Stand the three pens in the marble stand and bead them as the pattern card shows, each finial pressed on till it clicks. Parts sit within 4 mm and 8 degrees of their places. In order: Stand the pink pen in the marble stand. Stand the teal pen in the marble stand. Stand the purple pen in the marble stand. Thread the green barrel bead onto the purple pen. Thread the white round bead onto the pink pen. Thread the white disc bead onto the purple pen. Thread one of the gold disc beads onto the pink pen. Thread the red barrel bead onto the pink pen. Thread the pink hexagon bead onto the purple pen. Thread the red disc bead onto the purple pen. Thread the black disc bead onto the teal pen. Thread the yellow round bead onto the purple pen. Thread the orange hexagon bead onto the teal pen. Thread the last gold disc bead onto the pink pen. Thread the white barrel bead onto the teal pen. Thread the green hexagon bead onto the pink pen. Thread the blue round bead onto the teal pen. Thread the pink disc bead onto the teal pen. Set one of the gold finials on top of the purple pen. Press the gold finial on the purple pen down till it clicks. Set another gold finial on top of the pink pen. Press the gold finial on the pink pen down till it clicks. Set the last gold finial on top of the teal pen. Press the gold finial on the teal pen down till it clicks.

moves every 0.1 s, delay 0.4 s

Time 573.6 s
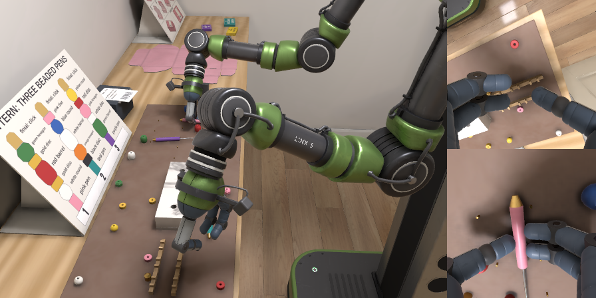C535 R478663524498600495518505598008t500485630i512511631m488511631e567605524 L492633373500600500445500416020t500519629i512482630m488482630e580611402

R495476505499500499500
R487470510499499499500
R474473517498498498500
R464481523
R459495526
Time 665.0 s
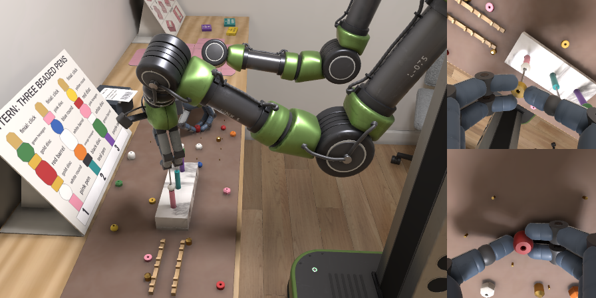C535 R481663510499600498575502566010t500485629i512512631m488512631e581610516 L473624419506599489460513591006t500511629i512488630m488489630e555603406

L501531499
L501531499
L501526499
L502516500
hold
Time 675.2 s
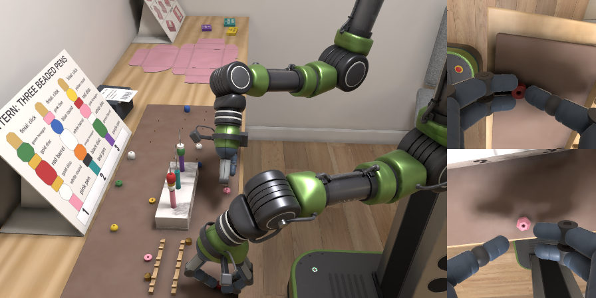C535 R503653440499600498511502599024t500479629i512520631m488520630e579608501 L498663373493600500400493502007t500512629i512488630m488488630e600612406

hold
R501506500500500499500
R501513499
R501521499
R500525500
R501523500
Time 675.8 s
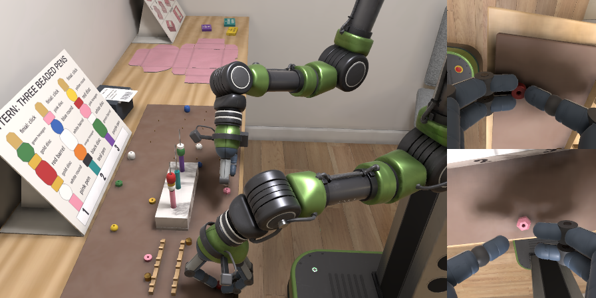C535 R503653439499600498511502599024t500479629i512520631m488520630e579608501 L498663373493600500400493502007t500512629i512488630m488488630e600612406

R501518501
R501510501
R501505501500500500500
hold
hold
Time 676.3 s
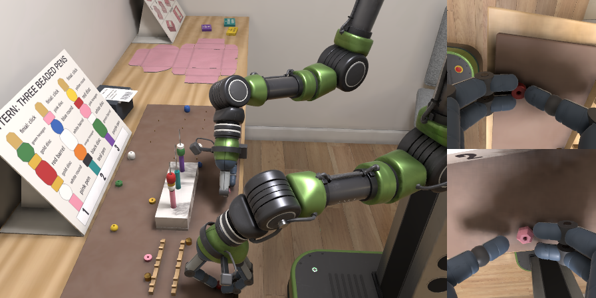C535 R503661439500600498511502599024t500479629i512520631m488520630e579608501 L498663373493600500400493502007t500512629i512488630m488488630e600612406

hold
Rt500505500i500495500m500495500
hold
Rt500505500i500495500
Rt500505500i500495500m500495500
Rt500505500i500495500m500495500
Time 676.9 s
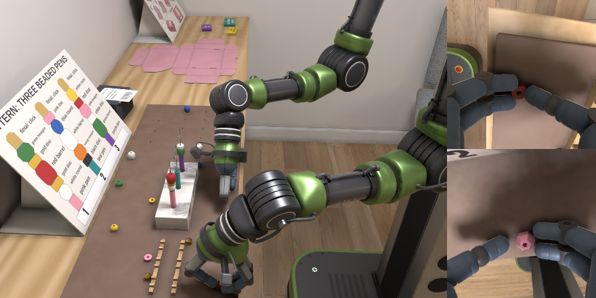C535 R503663439500600498511502599024t500479629i512520631m488520630e579608501 L498663373493600500400493502007t500512629i512488630m488488630e600612406

Rt500501500i500495500m500495500
Rt500501499i500499499m500500499
Rt500503498i500499498m500499498
hold
Rt500504498i500497499m500498499
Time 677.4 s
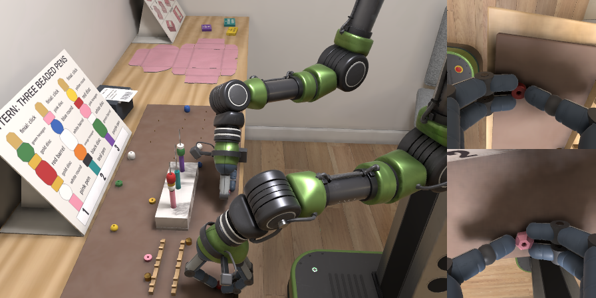C535 R503663439500600498511502599011t500486630i512513632m488513631e579608501 L498663373493600500400493502007t500512629i512488630m488488630e600612406

hold
hold
R501492500
R500484500t500502499i500498499
R498470501
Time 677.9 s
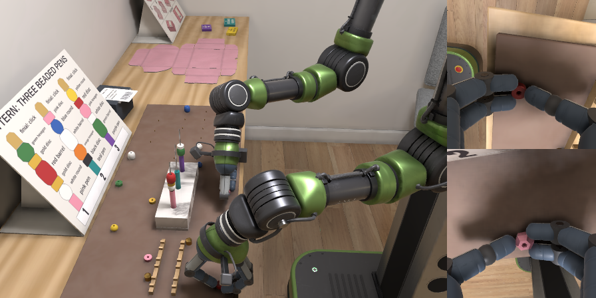C535 R503663439500600498511502599011t500486629i512513631m488514630e579608501 L498663373493600500400493502007t500512629i512488630m488488630e600612406

R495457501500502500500
R490443502501505500500
R485432503502509500500
R481426505502513500500
R478425507502515499500
